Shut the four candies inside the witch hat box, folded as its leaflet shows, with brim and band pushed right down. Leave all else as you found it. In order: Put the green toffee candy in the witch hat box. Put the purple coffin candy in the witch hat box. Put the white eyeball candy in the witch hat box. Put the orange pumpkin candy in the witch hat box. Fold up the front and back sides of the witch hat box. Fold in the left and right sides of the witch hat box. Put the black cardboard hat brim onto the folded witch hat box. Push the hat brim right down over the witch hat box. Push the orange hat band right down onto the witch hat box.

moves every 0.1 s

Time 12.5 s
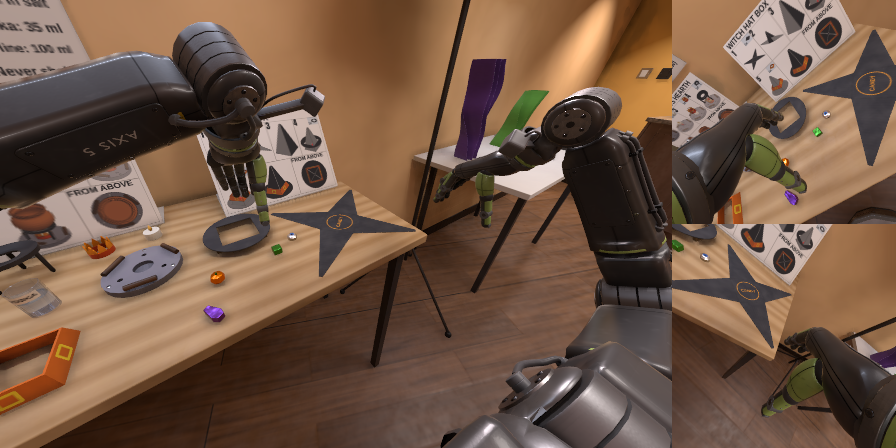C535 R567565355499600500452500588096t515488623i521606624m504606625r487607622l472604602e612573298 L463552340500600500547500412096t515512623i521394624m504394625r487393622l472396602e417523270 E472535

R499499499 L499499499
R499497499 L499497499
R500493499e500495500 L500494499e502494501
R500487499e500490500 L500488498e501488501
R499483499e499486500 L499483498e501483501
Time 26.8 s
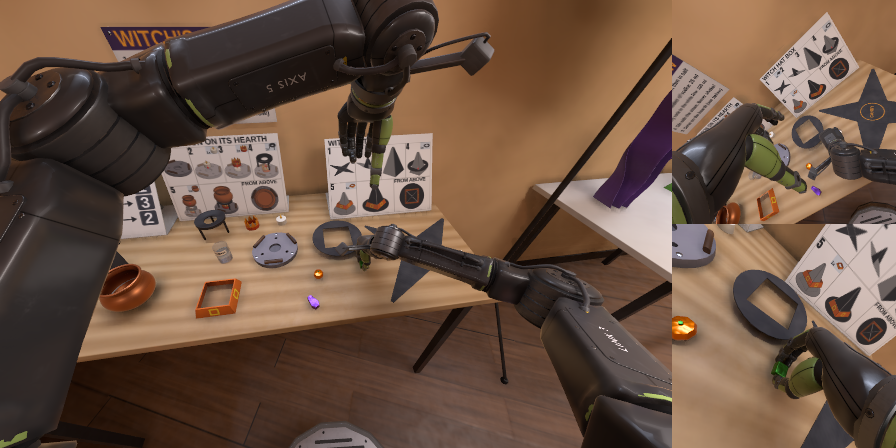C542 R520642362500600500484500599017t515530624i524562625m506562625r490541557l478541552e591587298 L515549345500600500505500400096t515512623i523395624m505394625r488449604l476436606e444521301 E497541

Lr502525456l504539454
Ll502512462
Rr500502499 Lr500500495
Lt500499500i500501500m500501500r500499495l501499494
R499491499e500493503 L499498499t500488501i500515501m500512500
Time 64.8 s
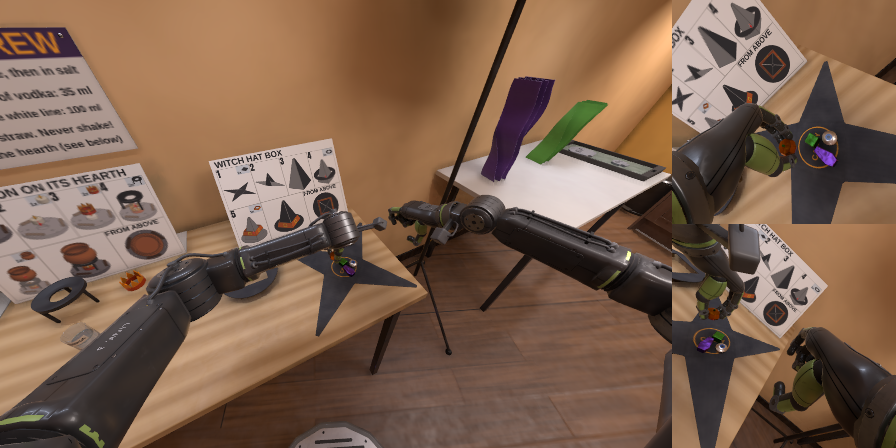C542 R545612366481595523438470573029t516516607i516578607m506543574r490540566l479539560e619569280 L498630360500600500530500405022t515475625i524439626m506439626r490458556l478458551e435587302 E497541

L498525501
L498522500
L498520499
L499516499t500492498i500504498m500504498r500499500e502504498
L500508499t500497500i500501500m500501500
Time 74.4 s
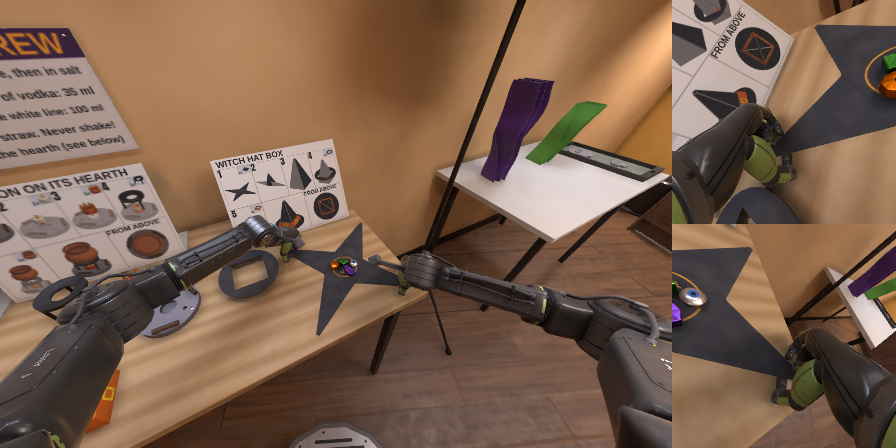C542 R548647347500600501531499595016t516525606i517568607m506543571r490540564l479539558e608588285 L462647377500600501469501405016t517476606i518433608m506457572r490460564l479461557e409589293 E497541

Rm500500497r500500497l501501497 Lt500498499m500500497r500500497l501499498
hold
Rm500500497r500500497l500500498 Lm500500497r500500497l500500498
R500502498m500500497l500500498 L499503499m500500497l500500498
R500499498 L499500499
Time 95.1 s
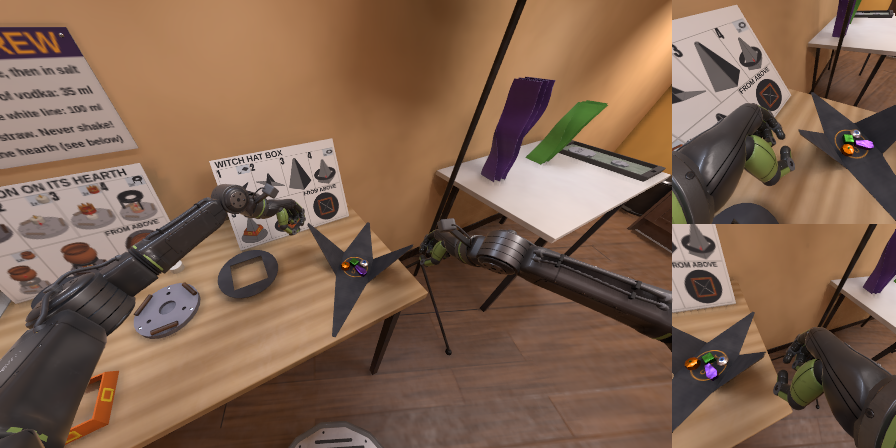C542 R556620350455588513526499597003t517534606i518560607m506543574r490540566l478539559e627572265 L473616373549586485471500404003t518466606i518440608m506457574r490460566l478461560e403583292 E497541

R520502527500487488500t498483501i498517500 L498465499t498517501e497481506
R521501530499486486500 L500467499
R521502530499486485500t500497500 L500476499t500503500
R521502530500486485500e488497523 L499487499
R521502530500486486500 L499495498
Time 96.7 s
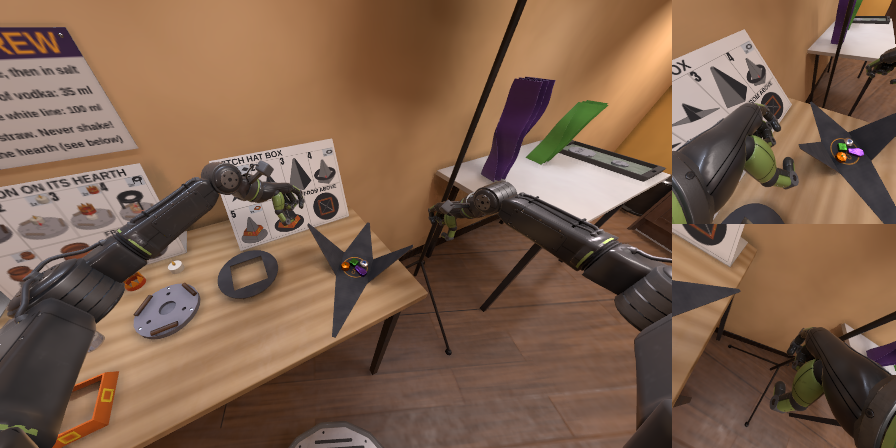C542 R580624381500600500477500597028t516517607i516577607m506543574r490540566l478539559e614571285 L473603373549586485471500404029t516483607i516422608m506457574r490460566l478461560e402576293 E497541

B500498502
B498494507
B496487515
B494480524
B492473532
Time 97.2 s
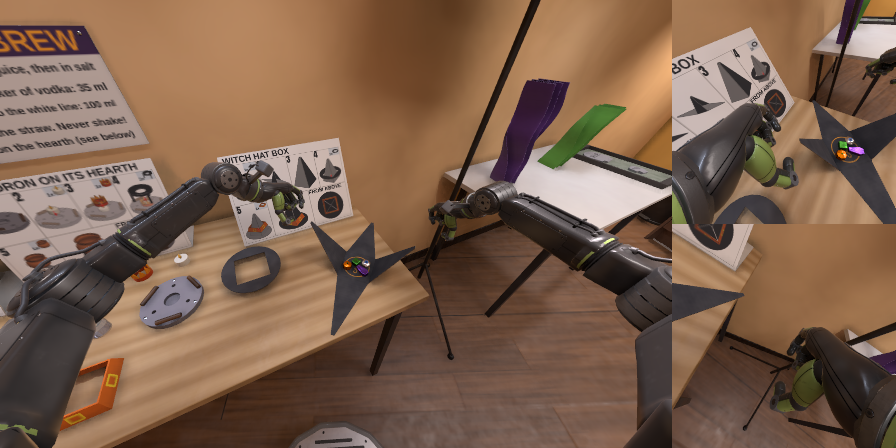C542 R580624380500600500477500597028t516517607i516577607m506543574r490540566l478539559e615571284 L473603373549586485471500404029t516483607i516422608m506457574r490460566l478461560e402576294 E497541

B490466539
B488460545
B487455552
B487450558
B486446563
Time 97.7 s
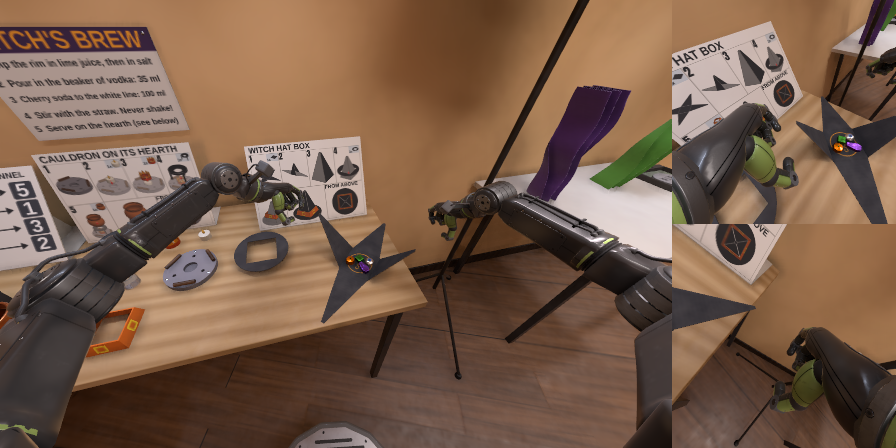C542 R580624381500600500477500597028t516517607i516577607m506543574r490540566l478539559e615571286 L473602373549586485471500404029t516483607i516422608m506457574r490460566l478461560e403576293 E497541

B485442566
B485439570
B484437573
B484435575
B483435575
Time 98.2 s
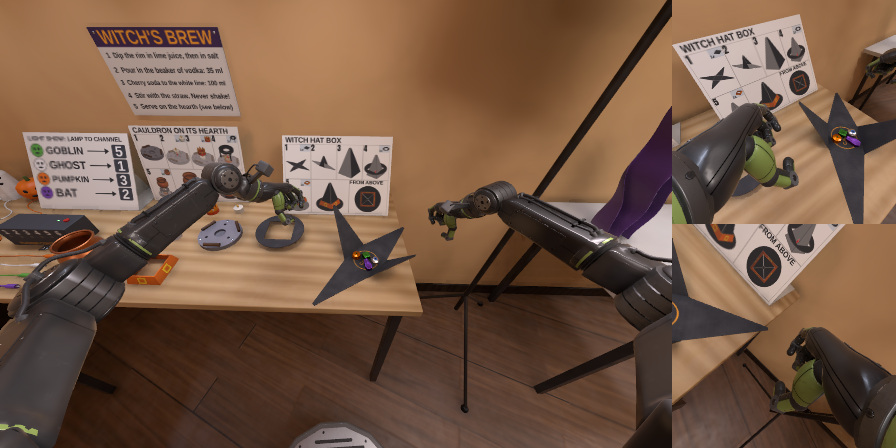C542 R580624381500600500477500597028t516517607i516577607m506543574r490540566l478539559e612571284 L473602373549586485471500404029t516483607i516422608m506457574r490460566l478461560e401577297 E497541

B483435575
B484436574
B485437572
B485441569
B485444565
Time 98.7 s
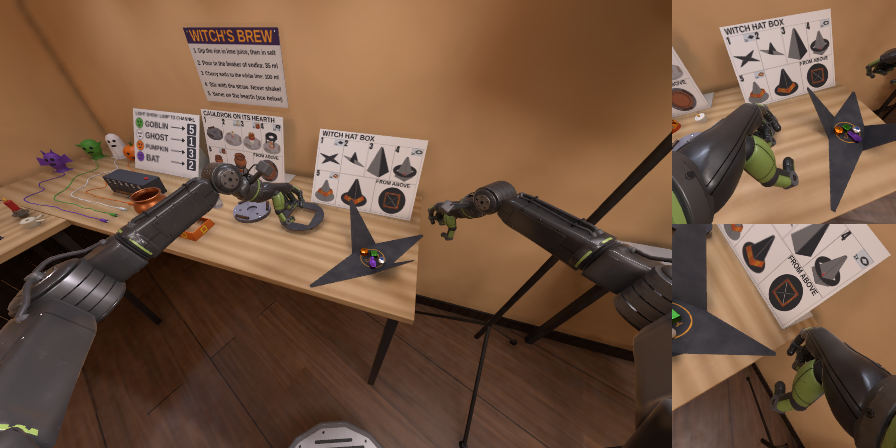C542 R579624381500600500477500597028t516517607i516577607m506543574r490540566l478539559e613571286 L473603374549586485471500404029t516483607i516422608m506457574r490460566l478461560e402577294 E497541

B486447561
B487452556
L499499499 B488458550
B490463543
R498498499 B492469536
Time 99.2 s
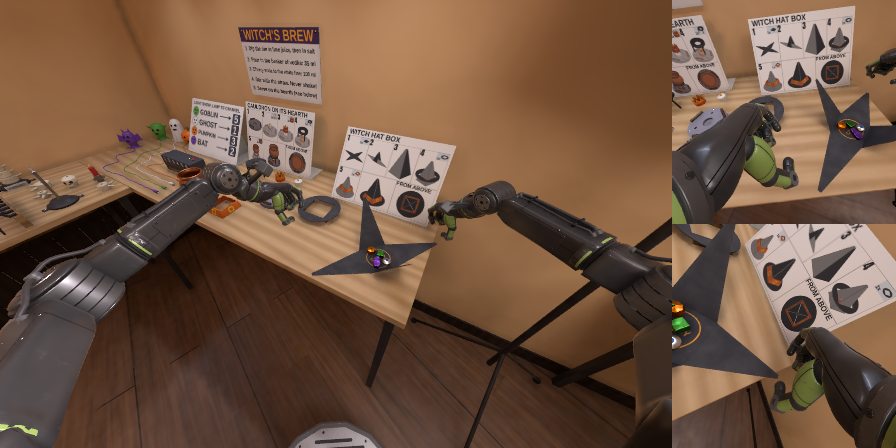C542 R579624381500600500477500597028t516517607i516577607m506543574r490540566l478539559e612571285 L472602373549586485471500404029t516483607i516422608m506457574r490460566l478461560e401577295 E497541

B493476528
B494483520
B496490512
B499496505
hold
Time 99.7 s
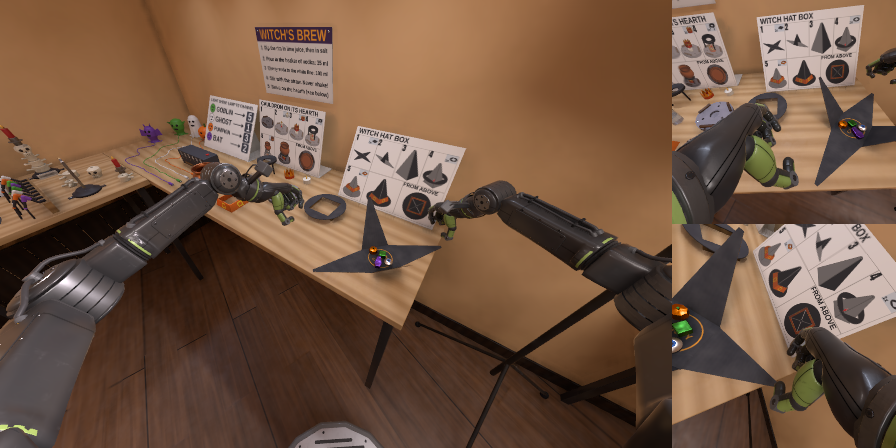C542 R579624381500600500477500597028t516517607i516577607m506543574r490540566l478539559e613571286 L472602373549586485471500404029t516483607i516422608m506457574r490460566l478461560e401577293 E497541

hold
hold
hold
hold
hold
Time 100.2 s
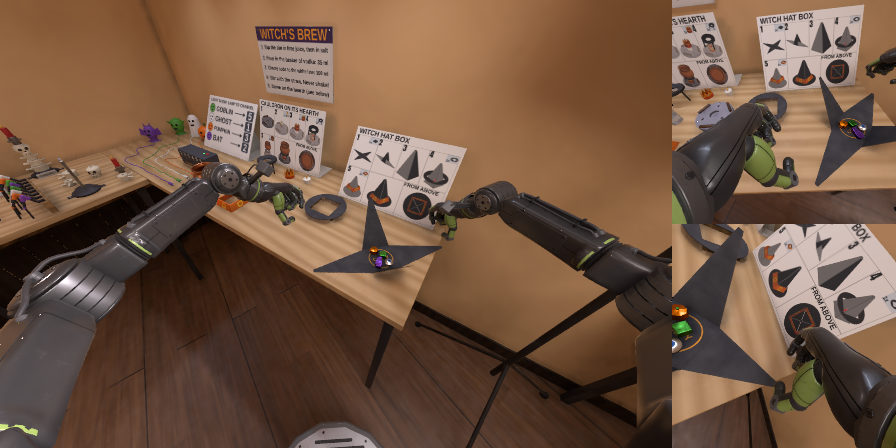C542 R580624381500600500477500597028t516517607i516577607m506543574r490540566l478539559e614571285 L473602373549586485471500404029t516483607i516422608m506457574r490460566l478461560e402576293 E497541

hold
hold
hold
L507509493500495505500
L515520487500489511500
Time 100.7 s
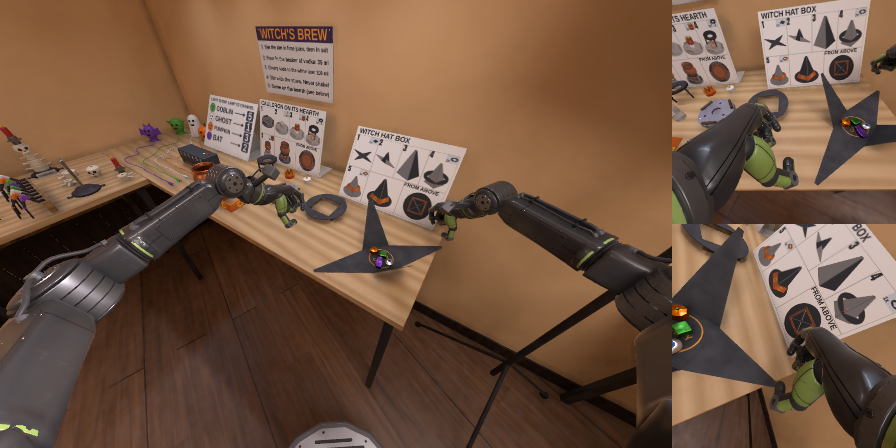C542 R580624381500600500477500597028t516517607i516577607m506543574r490540566l478539559e614571285 L475606372545589488476499403029t516483607i516422608m506457574r490460566l478461560e402576293 E497541

L520526484500486515500
L522529484500485516500
L524530484501485516500
L523530484501485516500
L522530485500484516500
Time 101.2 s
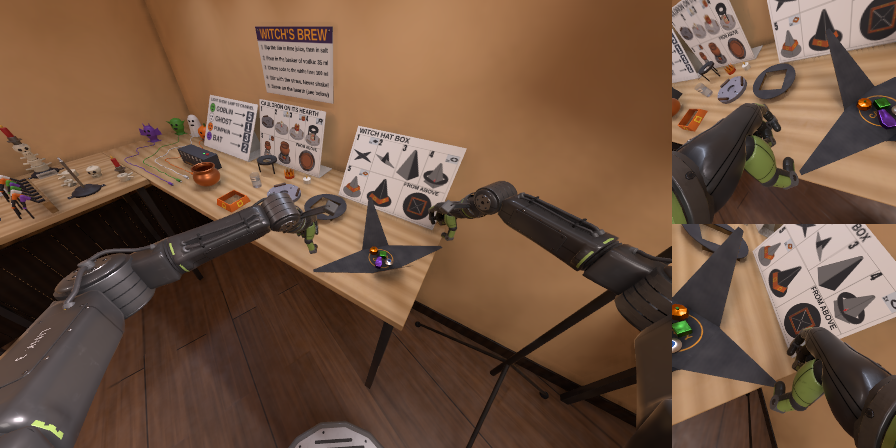C542 R580624381500600500477500597028t516517607i516577607m506543574r490540566l478539559e614571285 L485621365521598497502496400029t516483607i516422608m506457574r490460566l478461560e411579298 E497541

L521529485500484515500
L518525487501487513500
L514518490501491511500
L507509494500495506500
L501502497500498502500
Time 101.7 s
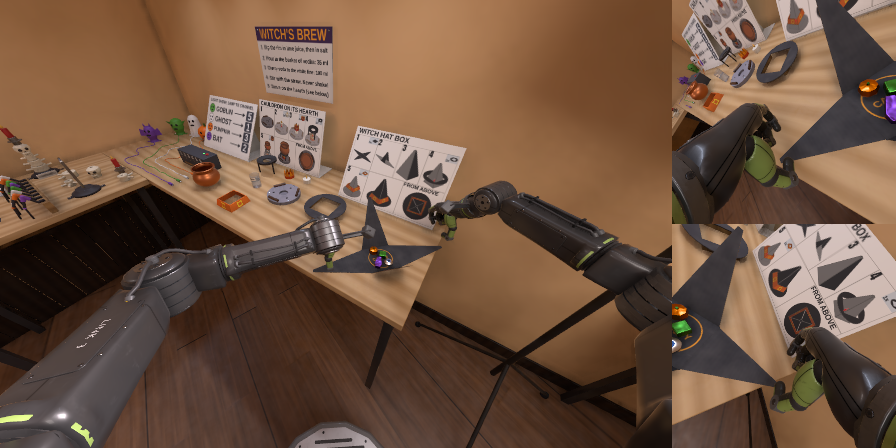C542 R579624381500600500477500597028t516517607i516577607m506543574r490540566l478539559e613571285 L492633360500600500523500403029t516483607i516422608m506457574r490460566l478461560e427583302 E497541

hold
hold
hold
L500499499
R500505499 L499505499e501500500
R500516498 L497516498e500505498
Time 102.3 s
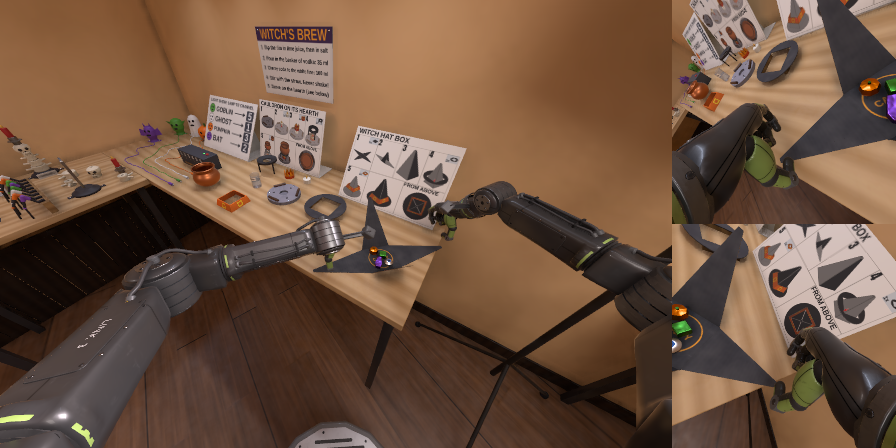C542 R580625381500600500477500597028t516517607i516577607m506543574r490540566l478539559e614571286 L492634360500600500523500403029t516483607i516422608m506457574r490460566l478461560e428583302 E497541

R499527498 L496524498e500510496
R500536498 L496526498
R500536498 L497522499
R500530498 L499519498
R499522499 L500512498t501494499i501505500
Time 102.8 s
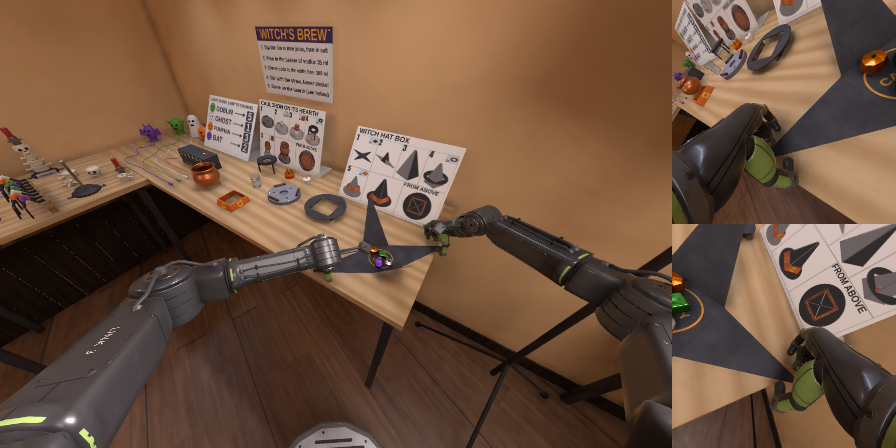C542 R580643380500600499476501597028t516517607i516577607m506543574r490540566l478539559e611578286 L491646359500600500523500403029t516483607i516423607m506457574r490460566l478461560e428589300 E497541

R499517499
R500512499 L499505498
Li500505501
R499505499t501506500i500496501
Lt500500501i500505501
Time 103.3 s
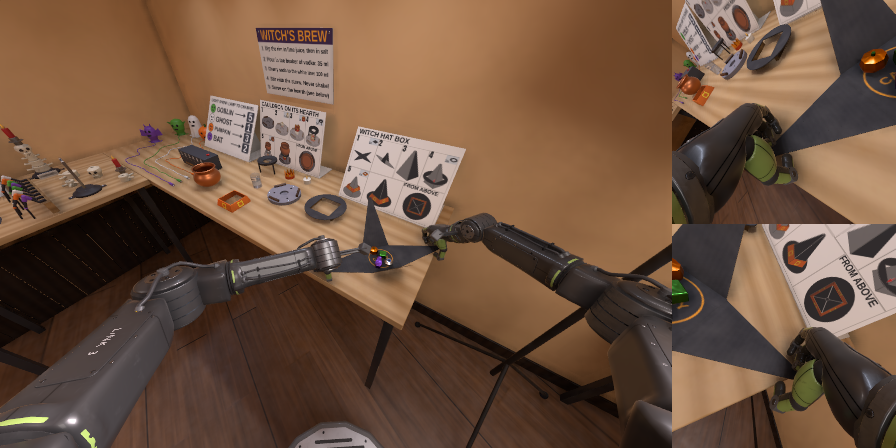C542 R580647381500600500476500597028t515517607i516577607m506543574r490540566l478539559e610580287 L492647360500600501523501403020t517478606i517429607m506457574r490460566l478461560e429589301 E497541

Lt500504501i501504501
Ri500496501 Li501504501
Rt501503500i500496501 Li501504501
Rt501500500i501496501 Li500504501
Rt500497500i500496501 Li500504501
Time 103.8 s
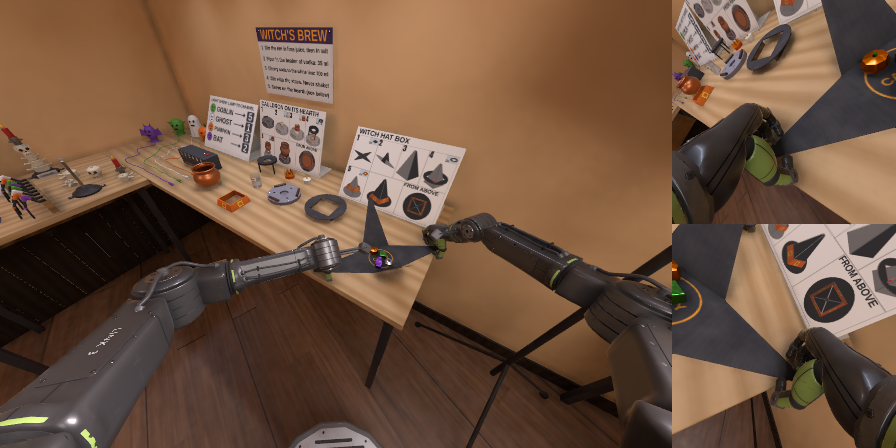C542 R580647381499600501477499597020t516522606i517571607m506543574r490540566l478539559e610580287 L492647360500600501524501403019t516480606i518434607m506457574r490460566l478461560e429589301 E497541

Ri500496501 Li500504500
Ri500496501 Li500504500
Ri500496501 Li500504500
Ri500496501 Lt500499500i500501500
Ri500496501 Lt500497499i500502499m500500498r500500498l501500498
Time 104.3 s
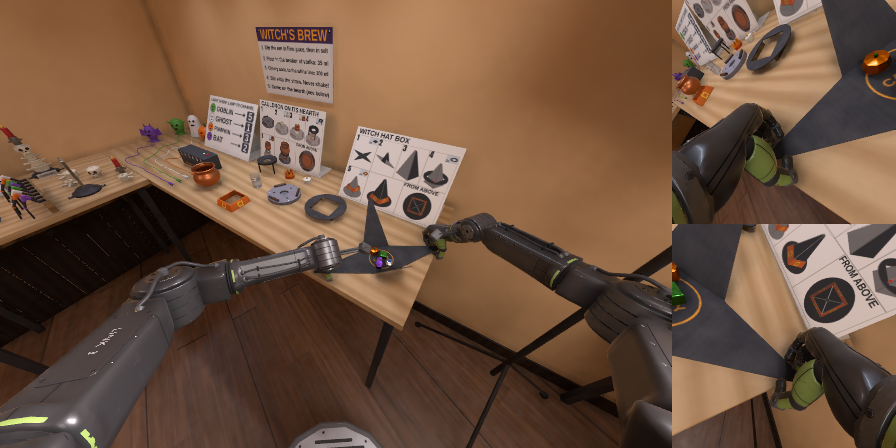C542 R580647381499600501476499597019t516520606i518565607m506543574r490540566l478539559e610580287 L492647360500600501523501403018t516480606i518437607m506457574r490460566l478461560e429589300 E497541

Ri500496501 Li500503499m501500497r500500497
Ri500496501 Lt501497500l501500497
Ri500496501 Lm500500497r500500497
Rt501500500i500499500 Lm500500497r500500497l501500498
Rt500504500i500498499m500500498r500500498l500500499 Li501505499m500500497l500500498
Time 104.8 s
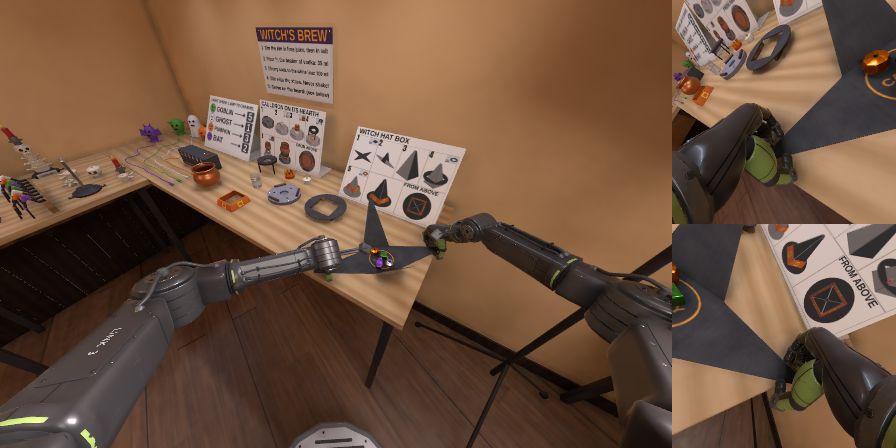C542 R580647381499600501476499597019t516519606i518563607m506543574r490540566l478539559e610580287 L492647360500600501523501403017t516478606i518435607m506457569r490460561l479461556e429589301 E497541

Rm500500497r500500497l501500497 Lm500500497r500500497l500500498
Ri500497499m500500497
Rm500500497r500500497 Lt500499499m500499497r500499498l500499498
Ri501495499m500500497r500500497l501501498
hold
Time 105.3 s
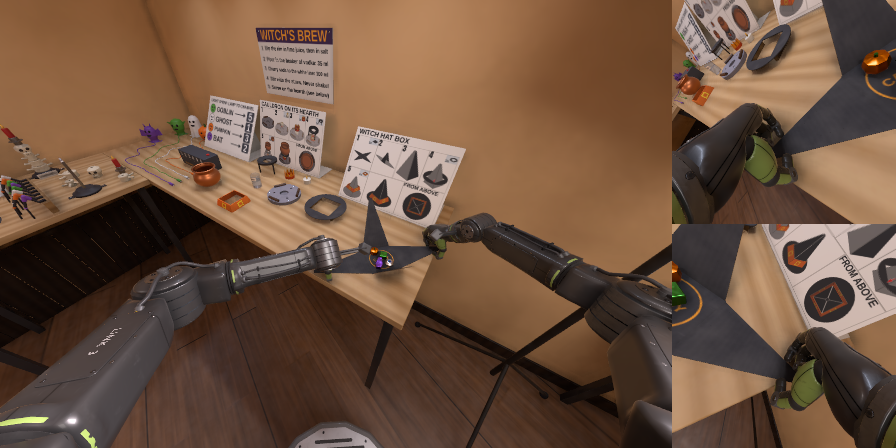C542 R580647381499600500476499597018t516522606i518565607m506543569r490540562l479539556e610580287 L492647360500600501523501403018t516478606i518435607m506456565r490459559l478460553e429589301 E497541

Rm500500497r500500497l500500498 Lr500499499l500499499
R500503498m500500497l500500498 L499503498
R500501498500500499500 L499500498
R499497498500500498500m500501498r500501498l500501499 L499496498499500502500
R499492498501500496500 L500491498499500504500
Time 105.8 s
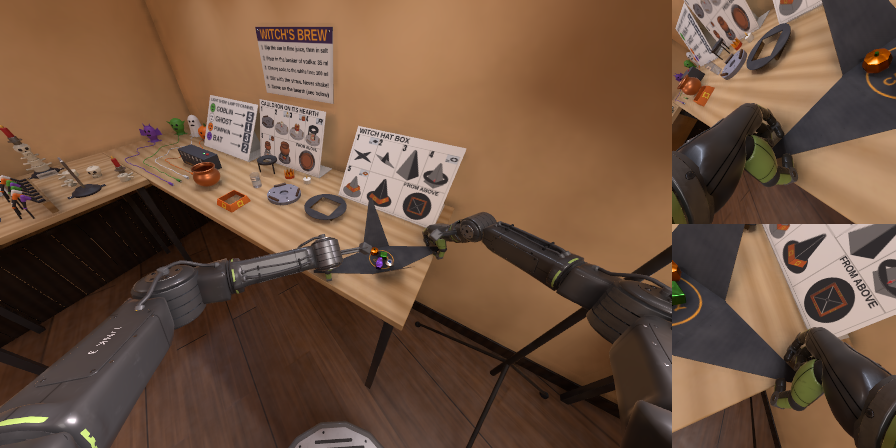C542 R580646380502600500476500597018t516521607i518564608m506544565r491540559l479540553e610580286 L491646359498600500523500403017t516478606i518436608m506456565r490459558l478459552e429589300 E497541

R498486498501500494500t500501499i500496499l500501499 L502486499499500505500r499499500
R496481498502501493500t500500499m500500501r499501500l500501500 L503482499498500506500t500500499i500503499m500500501l501500501
R493479497502500492500r499501501l500500501 L503480500498500507500m500500502r500500501
R492478497502500492500m500500502 L505478500498500509500t500499500e519483509
R491479497502500491500r500500501 L507479501498500509500t501497500i501504499
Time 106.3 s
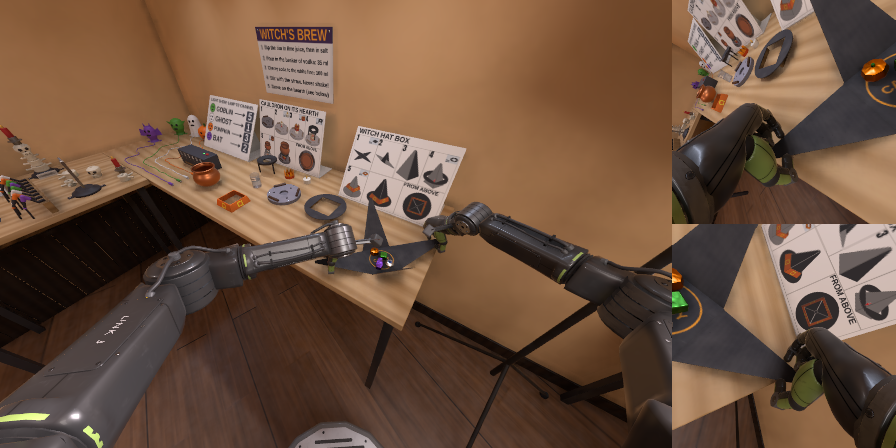C542 R579637380515599504477499597018t516521607i518563608m506544566r490542559l478541554e612576286 L493636360485599496524500403017t516479607i518437608m506456566r490458559l479459553e435583304 E497541

R490481497501500491500t501502498 L508481501498500508500t501496499i501504498
R491486497501500494500t501502499i501497498 L507485500499500506500i501505498m500500499r500499499l500500499
R494493498t501503499i501496498m500500499r500501499l500500499 L504492500499501503500m500500498
Rm500500498
Rr500501498
Rl501501499
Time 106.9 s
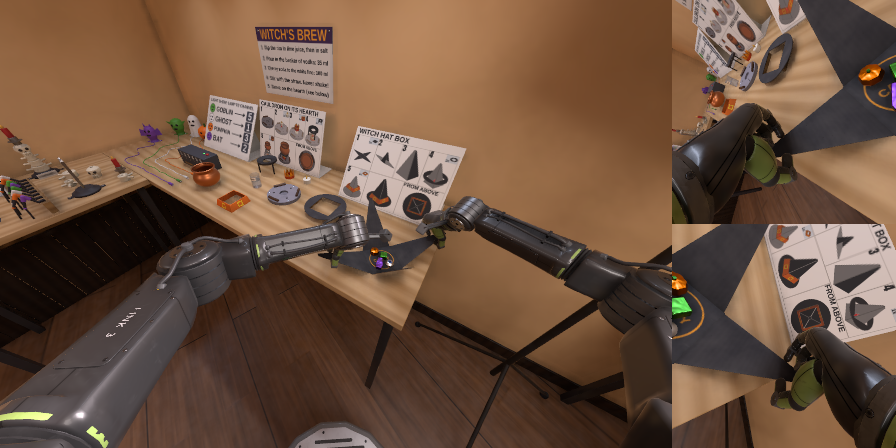C542 R577632380523597506477500597018t516521607i518564608m506544565r490542558l478541553e611575287 L494632360477597494523500403017t516478607i518436608m507456565r490458558l479459552e441579306 E497541

hold
hold
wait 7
R498502499500500501500 L499502499501500498500
R501508500499499504500 L496507498502500495500
R503511500498499506500 L495511498502500494500
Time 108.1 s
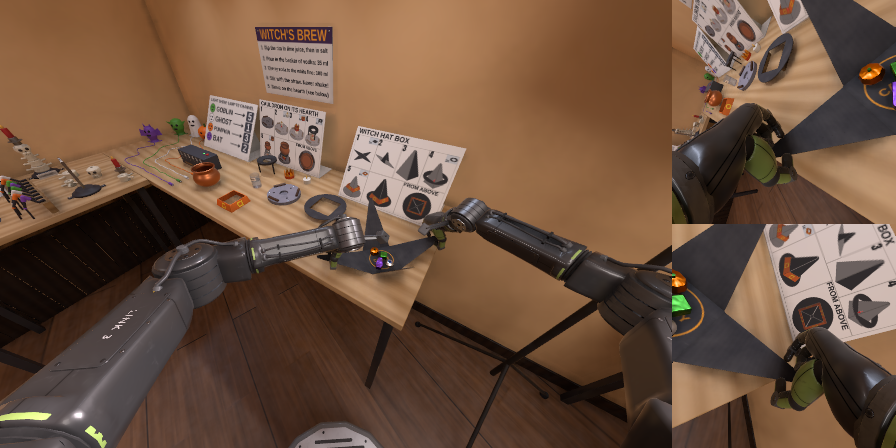C542 R578634380519598505477500597018t516522607i518564608m506544565r490542557l479542552e611575287 L493634360481598496523500403016t516477607i518436608m507456565r490458558l479459552e439580305 E497541

R502511500499500506500e500500500 L495511498501500494500
R501507500e499501501 L496507498501500496500
R499503499500500502500e498503502
Rt500501499i500498499 Lt500499499i500503498
Rt500499500i500499500 Lt499500500i500501500
Rt500498500i500502500 Lt500502500i500498500
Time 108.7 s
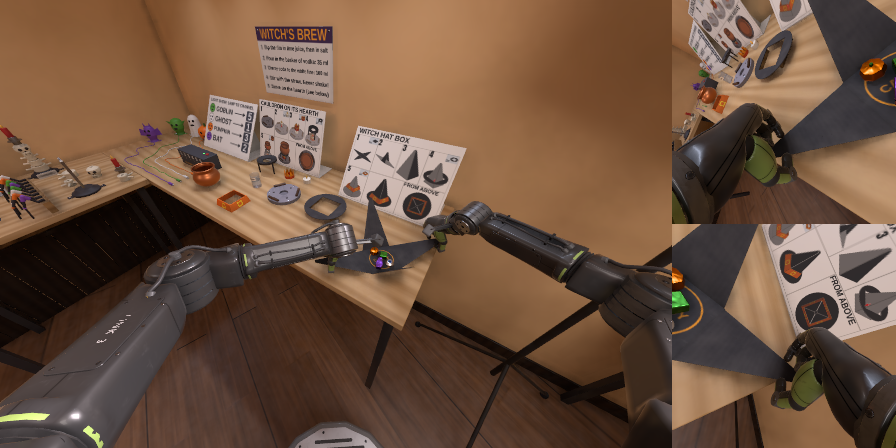C542 R579637380514599504477499597018t516522607i517565608m506544565r490542557l479542552e612575286 L493637360485599497523500403016t516477607i517436608m507456565r490458558l479459552e435582304 E497541

Rt500495500i500505500 Lt500505500i500496500
Lt500505500i500494500
R500498499t500501500i499507500m500499504r500498503l500499502 Lt500501500i499496500
Ri499504499m500500506r500497504l501497503 Lt500498500i499497500
Rt501504499m500500506r500499507l500498505
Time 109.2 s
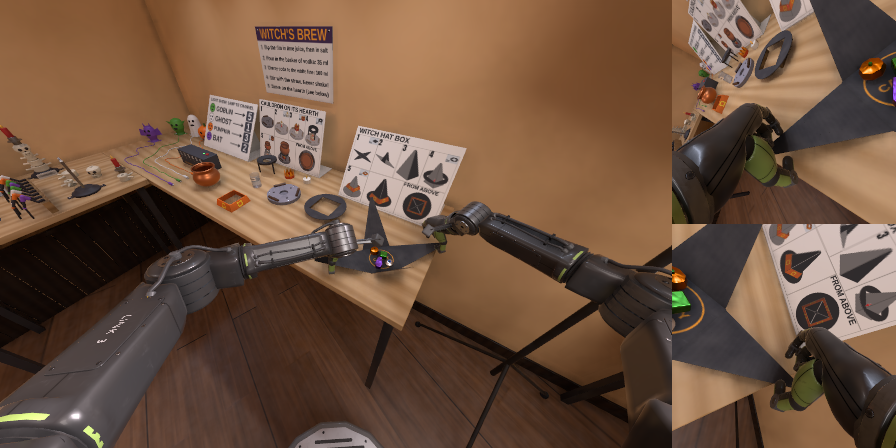C542 R578637380514599504477500597023t516519607i517572608m506544568r490540560l479540554e612575286 L493637360485599497523500403023t516481607i517430608m507456565r490458558l479459552e435582304 E497541

R504498500m500500505r500500505l500499504 L494499498500500499500
R513498502499500501500 L485499496500500498500i500497500m500500502r500500502l500500502
R519500503499500503500m500500502r500500502l500500502 L479500494501500497500m500501506l500500503
R520502504499500505500m500500501 L478503493501500495500i500498499m500500506r500503504l500501503e474501494
R516508502498500508500m500500501l500500502 L482508495502500492500t501499499i500500499m500500506r500502504l500500503
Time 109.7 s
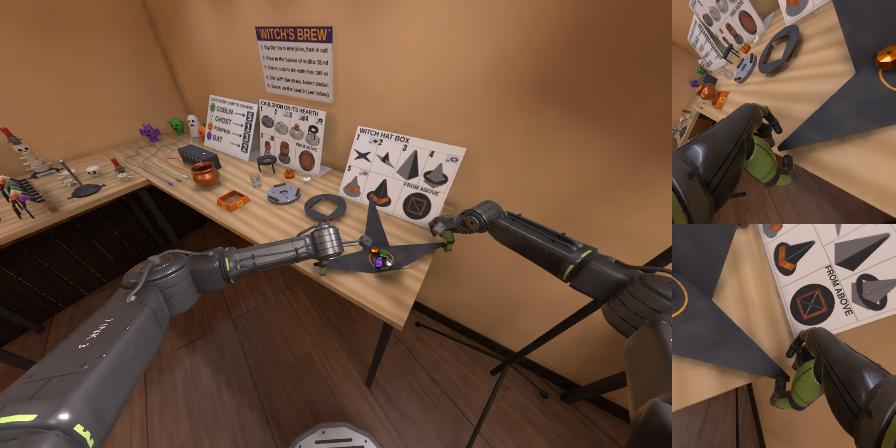C542 R585638381511599502477500597022t517521606i517572607m506544573r490540565l478539558e612575286 L487637358489599498523500403023t516480607i517427608m507457568r490458560l478459555e426583302 E497541

R508514501497500513500 L489514497503500487500m500500504r500502504l501502503
R503517500497500515500 L495518498503500484500l501502503
R502515500498500515500 L497516498503500485500m500500502r500500502l501501503
R501510499499500511500 L498510498503500489500r500500502l500500502
hold
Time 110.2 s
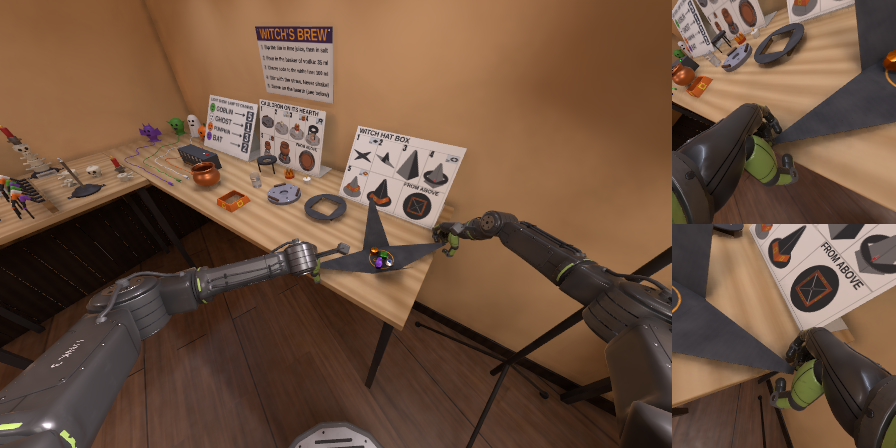C542 R588646382486599497477500597022t517522606i517572607m506544574r490540566l478539560e609581286 L484646357514599503523500403022t517479606i517427608m506457574r490460565l479461559e415590294 E497541

L499500499
R499498499
R499499499t501505500i501495500 Lt500495500i500505500
hold
Li500505500
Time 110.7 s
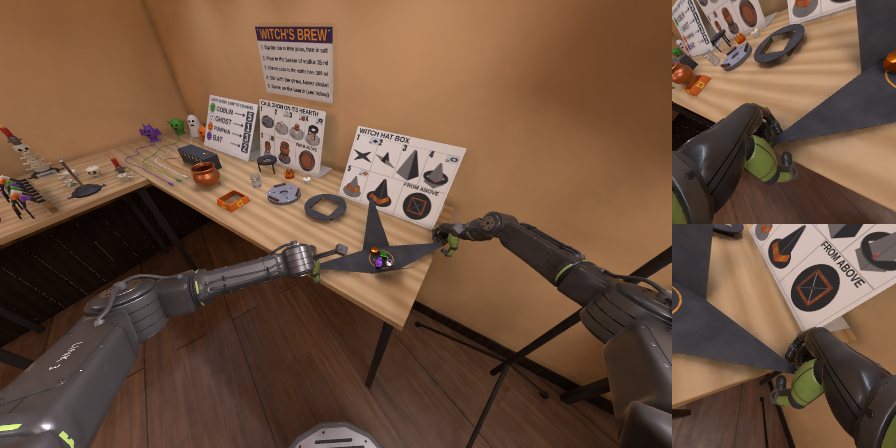C542 R588647382485599497477500597015t517525606i517568607m506544574r490540566l478539560e609582286 L484646357515599503523500403016t517475606i517432608m506456574r490460566l479461560e414590294 E497541

Ri500495500 Li500505500
Rt500501500 Lt500499500i500505500
Rt500501500i500495500 Lt500503500i501505500
Rt500503500i501495500 Li501505500
Rt500504500i501495500 Li501505500
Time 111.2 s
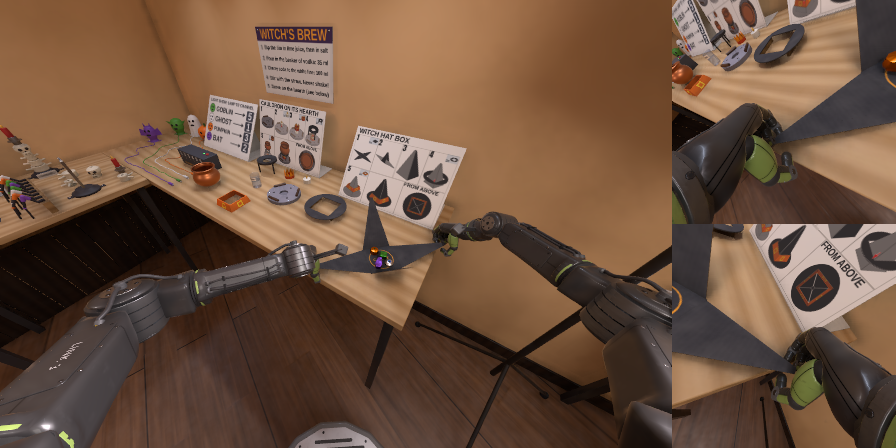C542 R588647382485599497477500597009t517528606i518562608m506544574r490540566l478539560e609582286 L484646357515599503523500403013t517476606i518439608m507456574r490460566l479461560e414590294 E497541

Rt500504500i501495500 Li500505500
Rt500504500i500496500 Lt500498500i500501499
Rt500503500i500497500 Lt500495499i500502498m500500497r500499498l500500498
Rt500503500 Lt500495500i500502500m499500500r500499500l501500500
Rt500503500 Lt501496500i500502501l501500500
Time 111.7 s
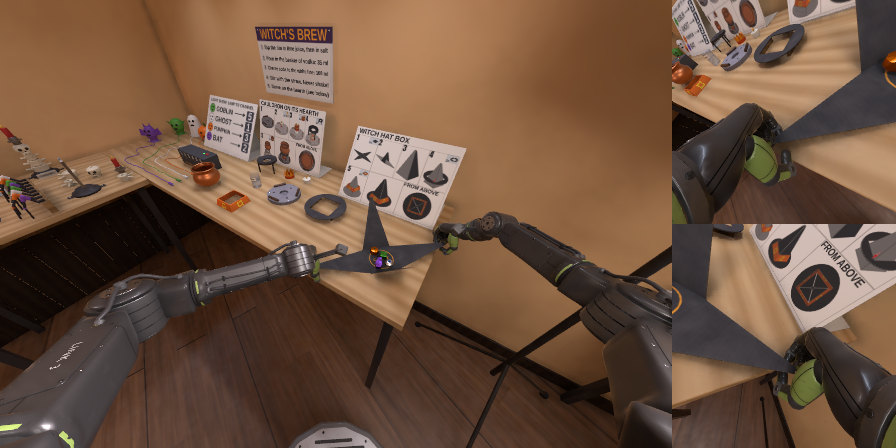C542 R588647382485599497477500597001t517534606i519557608m506544574r490540566l478539560e609582286 L484646357515599503523500403007t517472606i519443607m506457573r491460565l479461559e414590294 E497541

Rt500503500 Lt501496501m500500502l500500501
Rt500500499i500498499l501500499 Lt500496500
Rt501502498i501496498m500500497r500500498l501500497 Lt500495500
Rt500500499i500499500m500500501r500500501l501500500 Lt500495500
Rt500502499i500498499m500500499r500500499l500500499 Lt500495500
